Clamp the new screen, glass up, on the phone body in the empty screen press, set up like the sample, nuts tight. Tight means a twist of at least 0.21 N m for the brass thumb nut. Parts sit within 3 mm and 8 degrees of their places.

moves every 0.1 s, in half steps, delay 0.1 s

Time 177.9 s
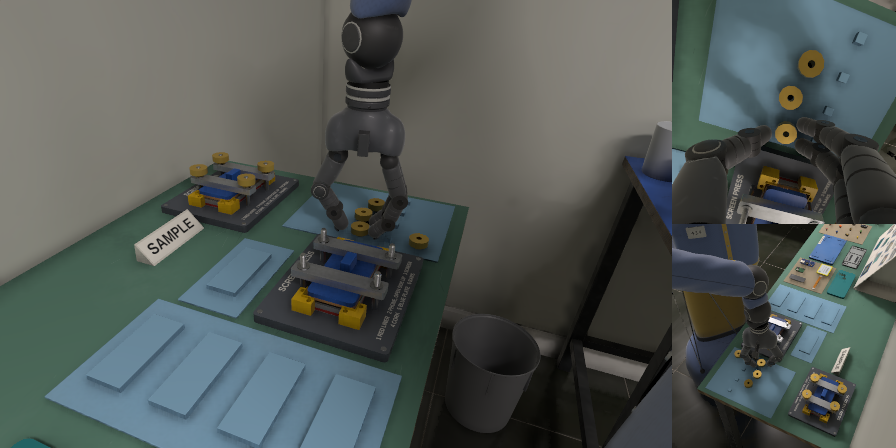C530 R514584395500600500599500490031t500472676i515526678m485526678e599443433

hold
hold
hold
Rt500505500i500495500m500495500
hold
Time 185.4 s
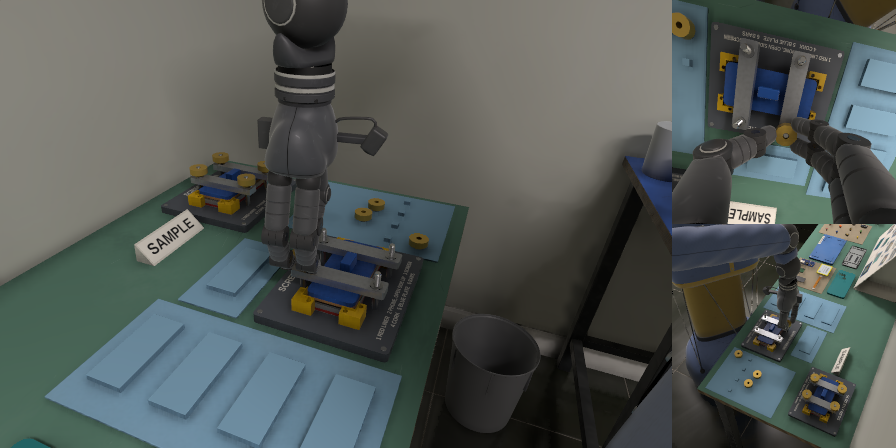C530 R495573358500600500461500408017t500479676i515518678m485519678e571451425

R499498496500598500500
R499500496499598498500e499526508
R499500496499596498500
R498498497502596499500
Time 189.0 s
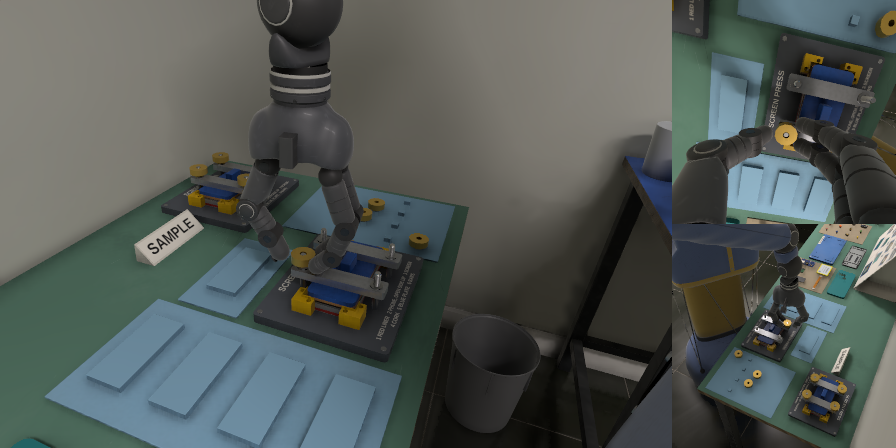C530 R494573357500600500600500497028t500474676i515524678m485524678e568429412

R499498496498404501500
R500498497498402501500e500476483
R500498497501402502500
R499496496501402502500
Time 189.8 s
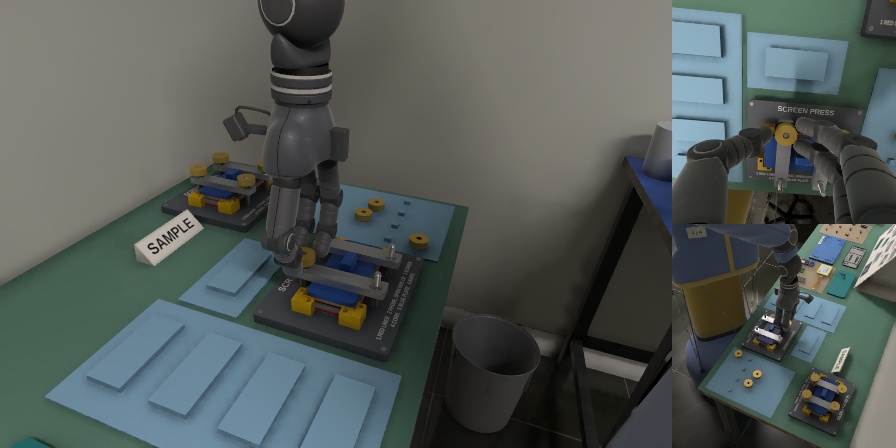C530 R494572356500600500524500597028t500474676i515524678m485524678e567419403

R502498499498402501500e499476478
R503498498500406500500
R500498497500416500500
R500498497500434500500
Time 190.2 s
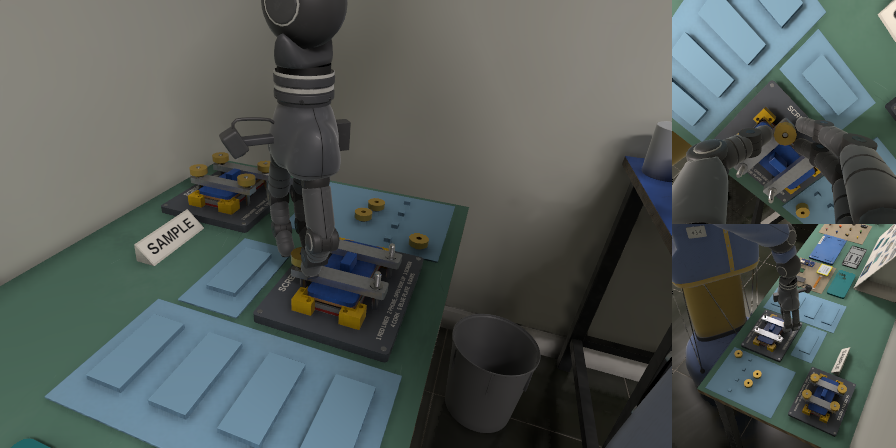C530 R495572356500600500448500585028t500474676i515524678m485524678e566413397

R500498500500464500500
hold
hold
hold
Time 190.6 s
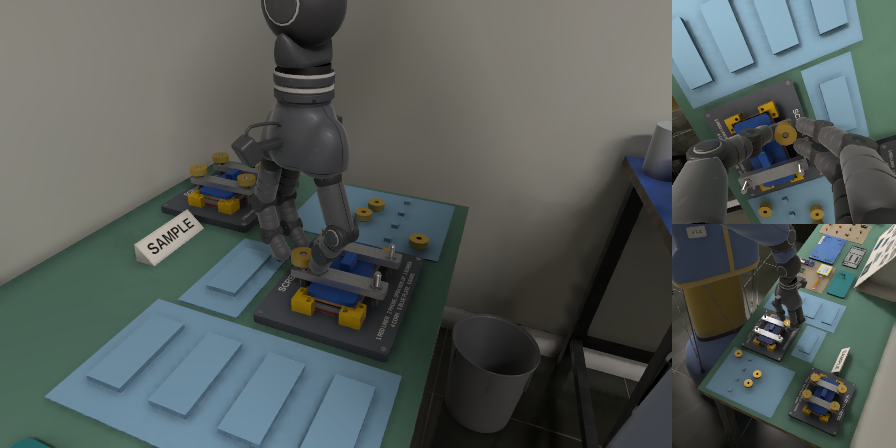C530 R495572357500600500430500571028t500474676i515524678m485524678e566412396

Rt500505500i500495500m500495500
hold
Rm500495500
Rt500499500i500495500m500494500
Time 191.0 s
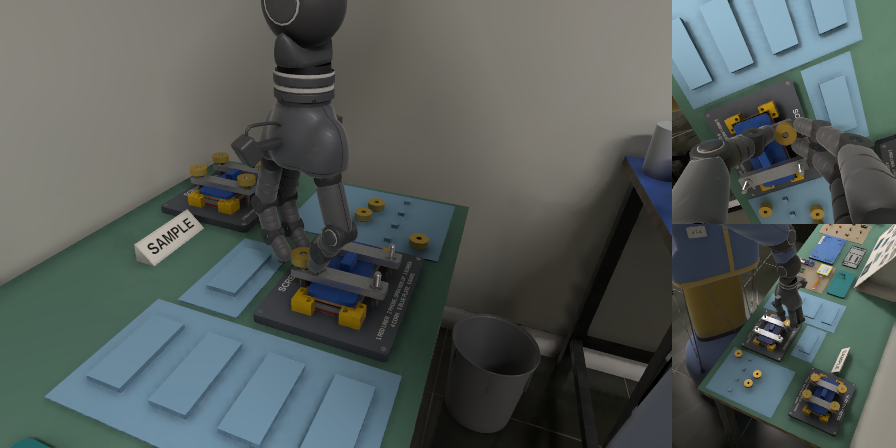C530 R495572357500600500430500571021t500477677i515520678m485520679e566412396

Rt500501500i500499500m500499500
Rt500505498i500497499m500496498
Rt500511497i500494498m500494497
Rt500511496i500493497m500492497
R499498496500508500500t500511496i500493497
R498498497500534500500i500492497m500492497
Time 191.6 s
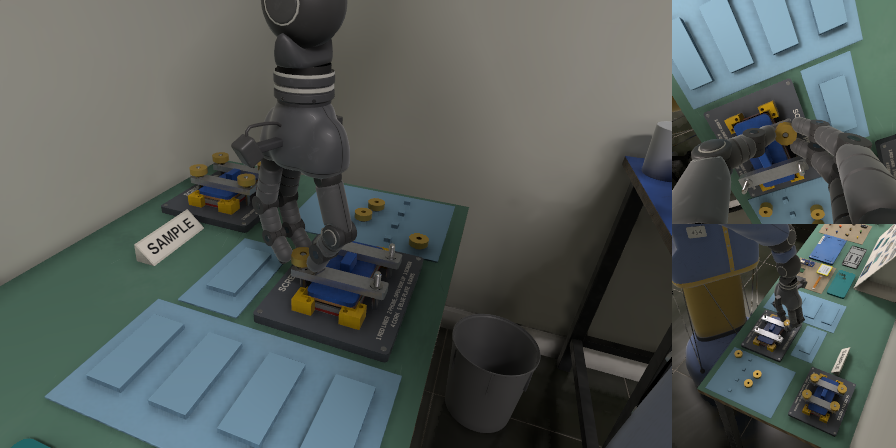C530 R495572357500600500430500572018t500478676i515519678m485519678e566412397

R498498497500562500500m500491497e502516516
R498498497500584500500
R498498497502596499500t500511496i500492497
R496498498502598499500e502526523
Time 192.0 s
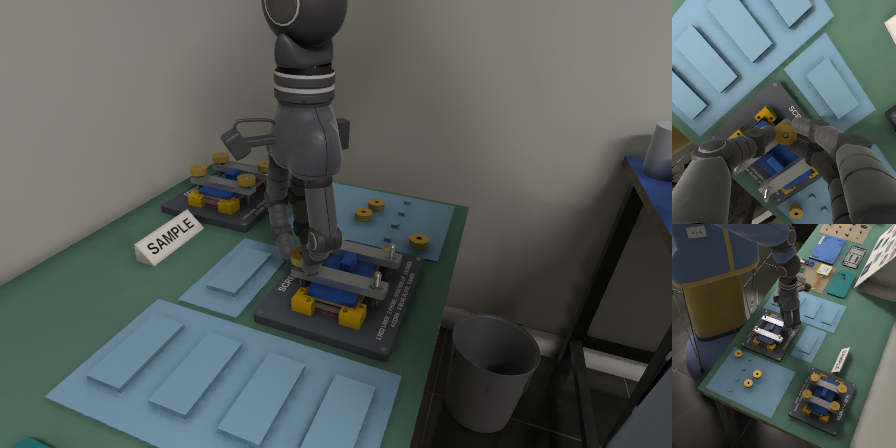C530 R495573356500600500464500593018t500479676i515519678m485519678e566415400

R496498498502598499500
R496498498500598500500
R496498498500600500500e504528527
R497498500500600500500
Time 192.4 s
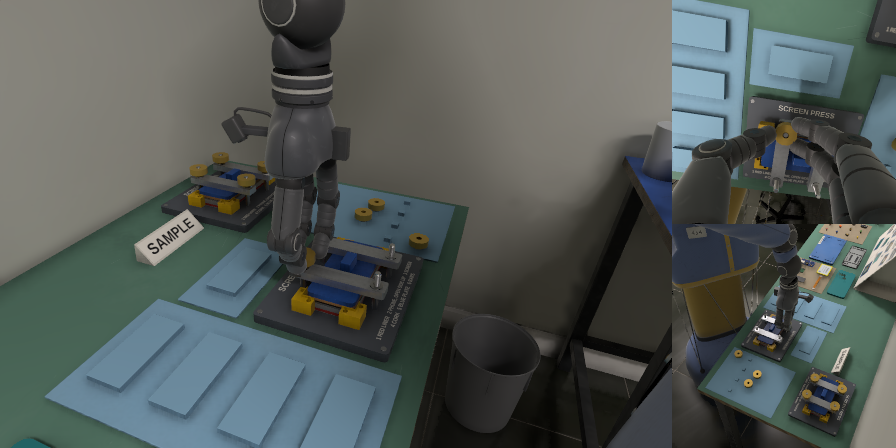C530 R494573356500600500544500590017t500479676i515519677m485519678e568422406

R497498500502598499500
R497498500502600499500e502526520
R497498500502600499500
R497498500500598500500e503526522
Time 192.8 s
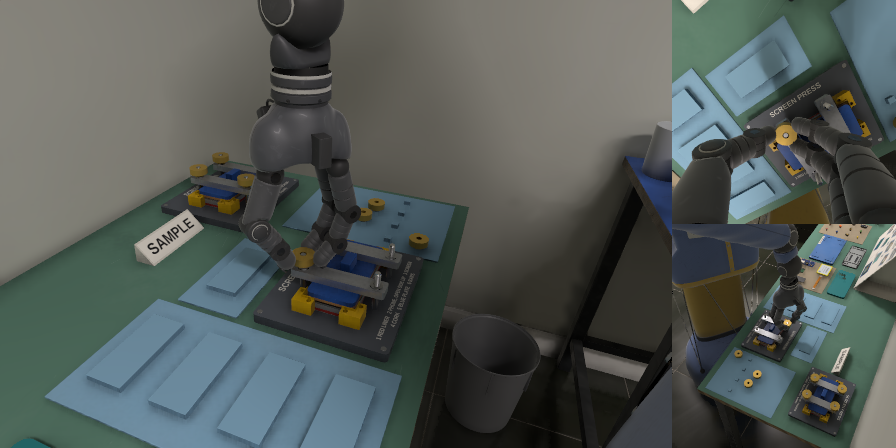C530 R494573357500600500589500546017t500479676i515519677m485519678e568426410

R499498498500598500500
R500498500500598500500
R500498500502598499500e504528519
R500498500502600499500
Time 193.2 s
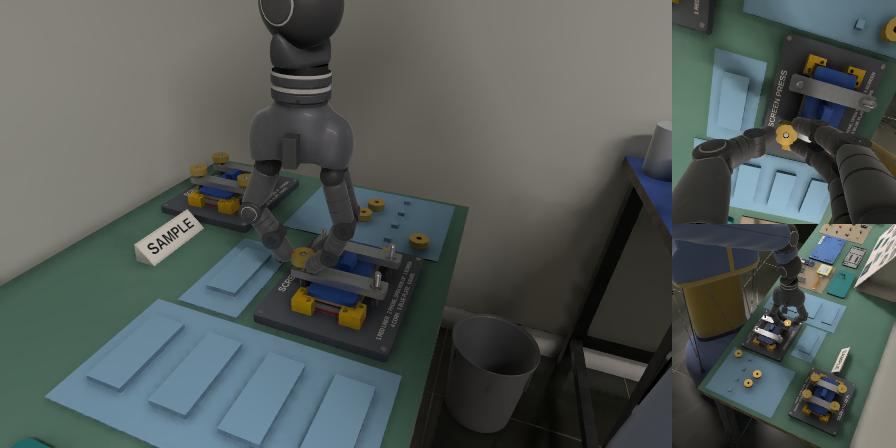C530 R494573357500600500594500467017t500479676i515519677m485519678e569433415

R500498497502600499500e500524514
R502498499500598500500
R502498499500598500500e504526517
R500498497499600498500
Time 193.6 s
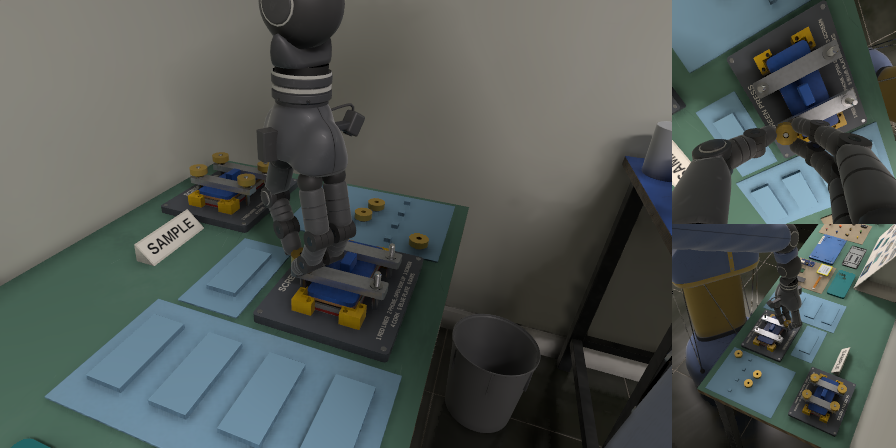C530 R494573358499600500548500412017t500479676i515519677m485519678e570438419

R500498497499600498500e503526515
R502498496500598500500
R502498496502598499500
R502498496500598497500e499524513
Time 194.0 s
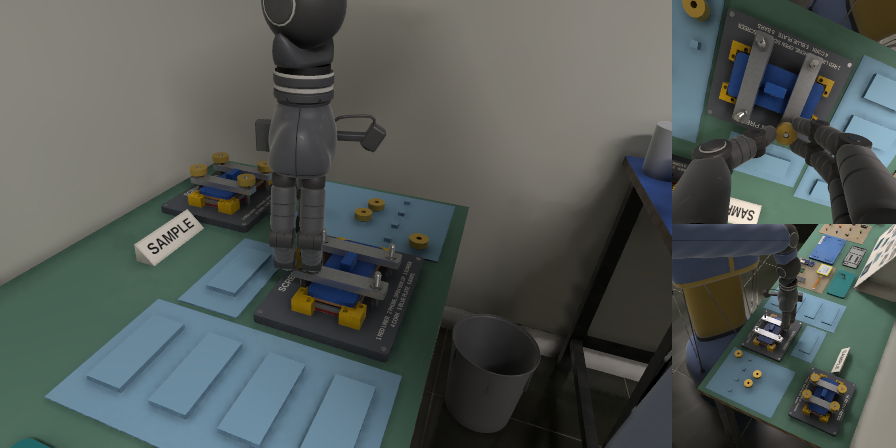C530 R495573358499600500476500403017t500479676i515519677m485519678e570444422

R499498496499598498500
R501498494500598500500e504522512
R501498494500598500500
R499498496502600499500
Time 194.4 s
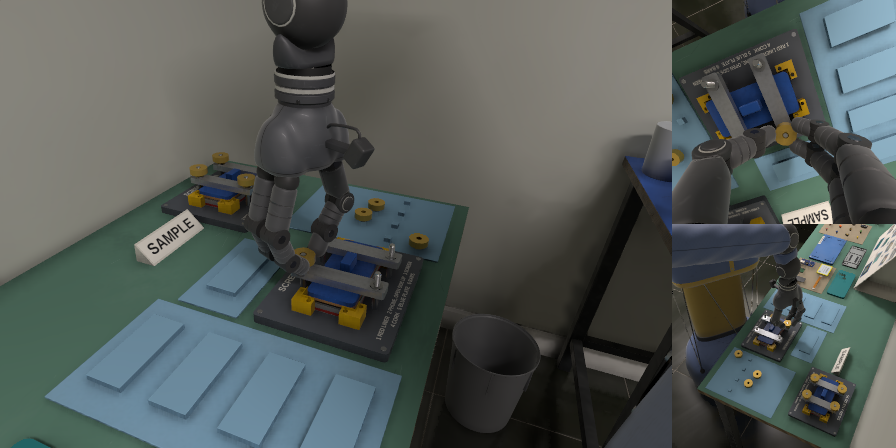C530 R495573357500600500418500443017t500479676i515519677m485518678e571448424

R499498496500600500500e501526512
R498498494500594500500
R498498494499582498500
R499498496499560498500e502514506
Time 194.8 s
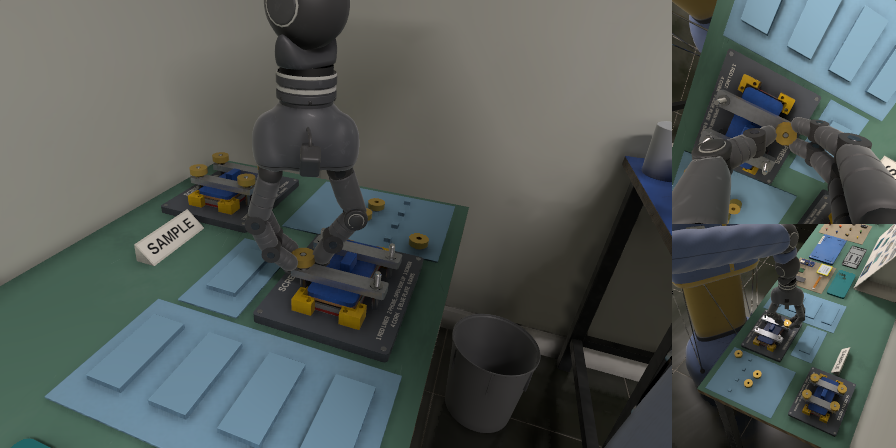C530 R495573357500600500401500511017t500479676i515519677m485518678e570453426

R499498496500530500500
hold
hold
R498498497500496500500t500509497i500494498m500494498
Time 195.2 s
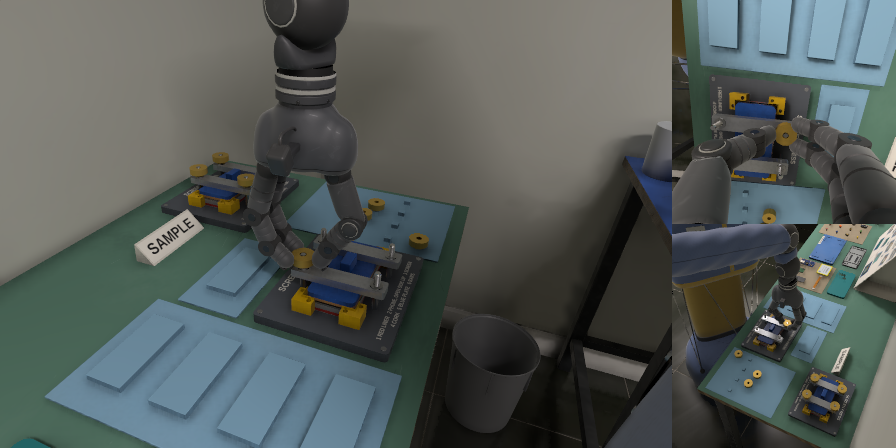C530 R495573357500600500405500530017t500479676i515519677m485518678e570453426

R499498496500494500500t500503499i500498499m500498499
R499498496500490500500t500499500i500501500m500501500
R498498497500484500500t500498500i500502500m500502500
R498498497500464500500t500497500i500503500m500503500
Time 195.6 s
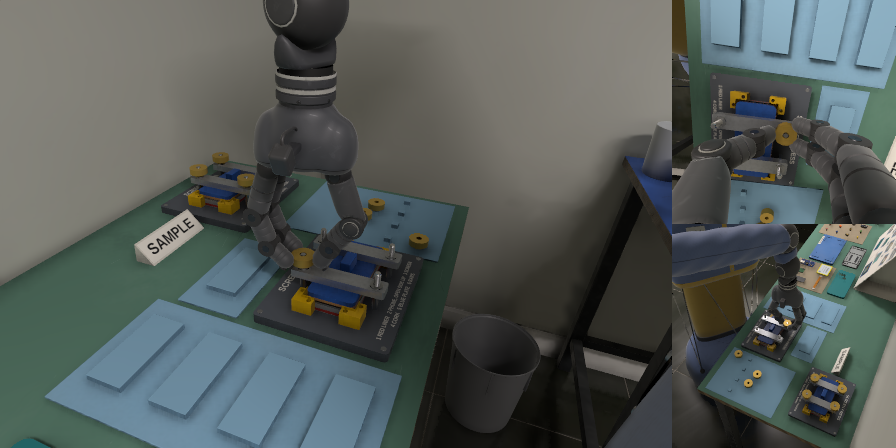C530 R495573357500600500404500527019t500478676i515520678m485519678e570453426

R499498498500440500500m500503500
R499498498500418500500m500502500e504484495
R500498500500408500500t500499500
R500498500501404502500e501480492
